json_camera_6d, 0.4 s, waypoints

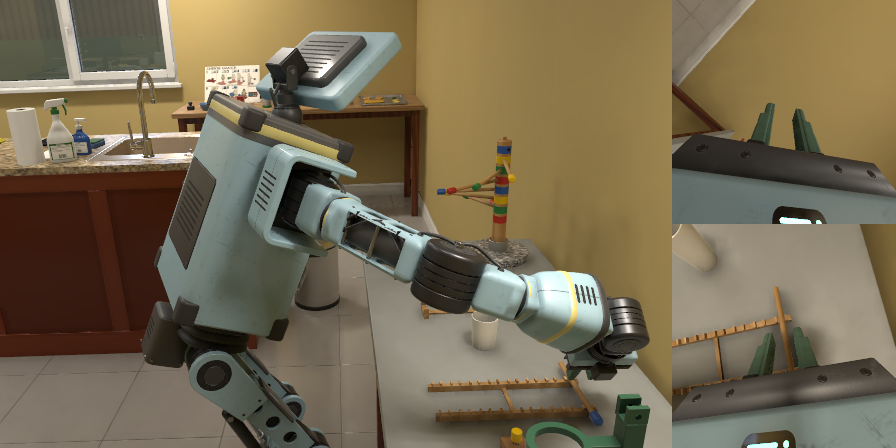R 469 285 1137, 2 58 81, 100 -3 0, 27. L -170 -297 2184, 84 19 50, 12 -98 16, 27. Base. Camera 732, -3 -94 -34
{"right": {"position": [0.469, 0.285, 1.137], "rotation": [-0.021, -0.814, 0.580, 1.000, -0.027, -0.001], "gripper": 0.027}, "left": {"position": [-0.170, -0.297, 2.184], "rotation": [-0.522, 0.069, 0.850, 0.125, -0.980, 0.156], "gripper": 0.027}, "base": [0.000, 0.000, 0.000]}

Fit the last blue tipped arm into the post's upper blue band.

{"right": {"position": [0.468, 0.309, 1.158], "rotation": [-0.021, -0.814, 0.581, 1.000, -0.026, -0.001], "gripper": 0.027}, "left": {"position": [-0.170, -0.297, 2.184], "rotation": [-0.522, 0.069, 0.850, 0.124, -0.980, 0.156], "gripper": 0.027}, "base": [0.000, 0.000, 0.000]}
